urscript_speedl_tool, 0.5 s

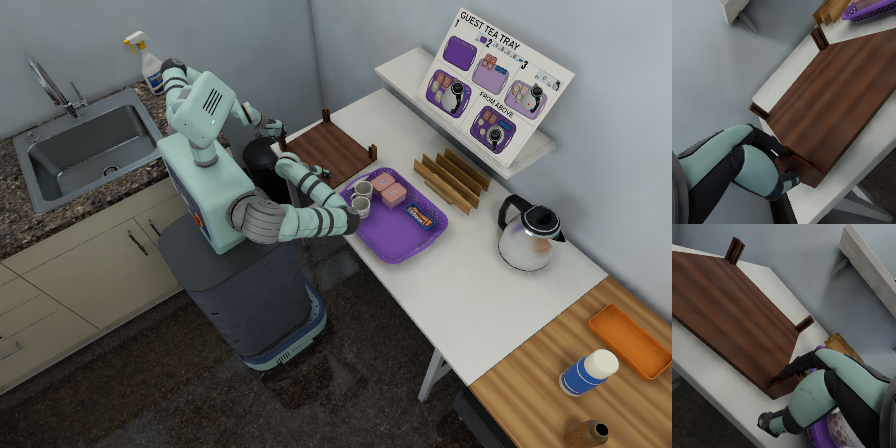R -171 1256 1042, 0 100 0, 84 0 54, 58, tips 13 10 104, 17 75 107, 3 87 104. L -331 1254 1288, 1 100 -1, -83 0 -55, 8, tips 13 -30 103, 18 -55 106, 3 -47 103. Base. Camera 1318, -6 83 56, 100 8 0

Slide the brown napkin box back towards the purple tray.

speedl(in_tool([0.020, -0.040, 0.000, 0.01, -0.01, 0.15]), a=5) # right
rq_move(64) # right
set_thumb([0.000, 0.000, 0.000]) # right
set_index([-0.003, 0.006, -0.002]) # right
set_middle([0.000, 0.000, 0.000]) # right
speedl(in_tool([-0.001, 0.001, 0.000, 0.00, 0.00, 0.00]), a=5) # left
rq_move(254) # left
set_thumb([0.000, 0.000, 0.000]) # left
set_index([0.000, 0.000, 0.000]) # left
set_middle([0.000, 0.000, 0.000]) # left
set_base([0.000, 0.000, 0.000])
